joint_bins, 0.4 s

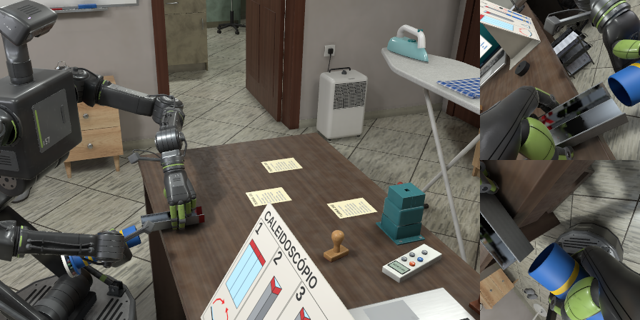R joints 60 59 -82 92 129 -74 59, 351 -165 -10, -64 77 -3, 24 16 -96, 14, tips 16 32 122, 21 62 123, 4 61 122, -12 59 119, -28 72 108. L joints 74 13 -80 86 64 -60 16, 505 -95 19, 1 1 -100, -55 83 1, 39, tips 11 -15 125, 23 -67 125, 6 -69 125, -10 -41 64, -21 -39 58. Torso joints 287. Base. Camera 991 -1218 796, -23 87 -44, 97 26 0

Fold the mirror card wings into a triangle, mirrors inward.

128 128 128 128 128 128 128 0 128 128 128 128 128 128 128 128 128 128 128 128 128 128 128 128 128 128 128 128 128 128 2 131 109 124 128 128 128 128 128 128 128 128 128 128 128 128 128 128 128 128
